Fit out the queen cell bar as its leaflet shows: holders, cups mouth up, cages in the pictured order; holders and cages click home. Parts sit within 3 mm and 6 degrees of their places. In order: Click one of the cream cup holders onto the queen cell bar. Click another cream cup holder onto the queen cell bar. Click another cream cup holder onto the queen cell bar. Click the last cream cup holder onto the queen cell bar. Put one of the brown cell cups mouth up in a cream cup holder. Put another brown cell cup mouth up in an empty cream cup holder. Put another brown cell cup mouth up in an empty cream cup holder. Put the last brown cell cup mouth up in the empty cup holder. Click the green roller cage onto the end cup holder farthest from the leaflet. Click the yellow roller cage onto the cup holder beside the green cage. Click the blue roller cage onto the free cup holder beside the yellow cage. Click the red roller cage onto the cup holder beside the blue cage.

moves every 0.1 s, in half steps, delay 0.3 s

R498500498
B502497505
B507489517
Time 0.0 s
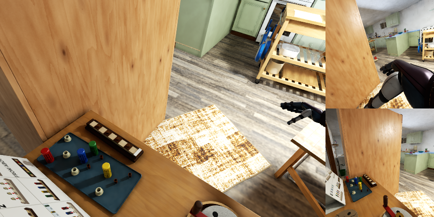C544 R637632387420557516516494599081t513490603i518589604m503590605r489590602l476588586e733600372

B515478534
B522468549
B528461561
B531457569
B532456571
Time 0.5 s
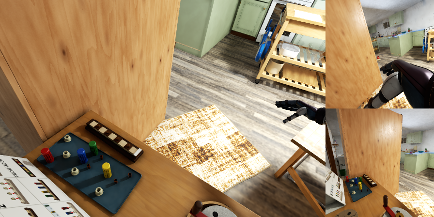C544 R631631390419557511509494599081t513490603i518589604m503590605r489590602l476588586e729600380

B531457568
B527462560
B521470548
B514480533
B507491515
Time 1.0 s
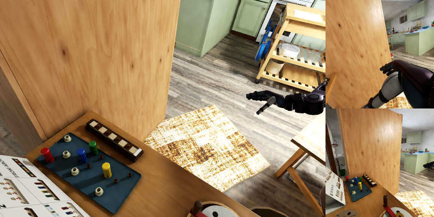C544 R604632400418557491485494599081t513490603i518589604m503590605r489590602l476588586e702600412

hold
B500500500
B500499502
B501497504
B502496505
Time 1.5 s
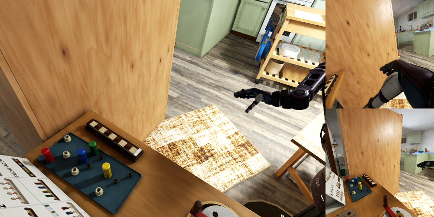C544 R594632401419557485477494597081t513490603i518589604m503590605r489590602l476588586e688599423

B503495506
B504495508
B504494509
R500500498 B504494510
B504493511
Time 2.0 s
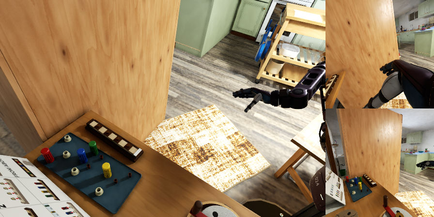C544 R593632401420557483476494597081t513490603i518589604m503590605r489590602l476588586e687600425

B505493511
B505492512
B506491513
B506491514
B506491514
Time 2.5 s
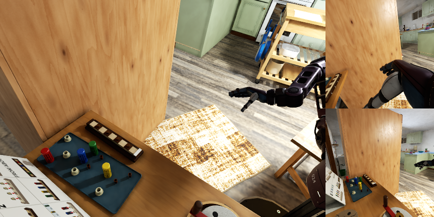C544 R589632402420557480472494596081t513490603i518589604m503590605r489590602l476588586e682600429

B506491514
B506491514
B506491514
B506490515
B506490515
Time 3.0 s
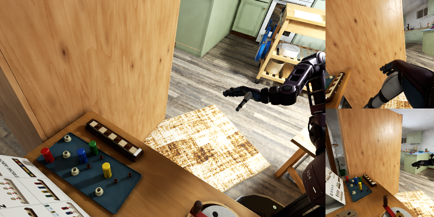C544 R583632402421557476467494594081t513490603i518589604m503590605r489590602l476588586e675600434

B506491514
B506491513
B506491513
B505492513
B505492513
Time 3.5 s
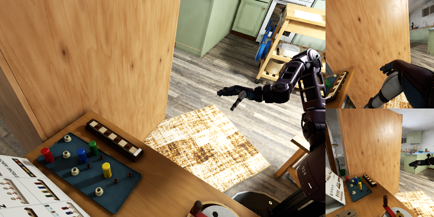C544 R577632402423557472462494593081t513490603i518589604m503590605r489590602l476588586e667600438

B505493512
B505493511
B504494510
B503494509
B503495507
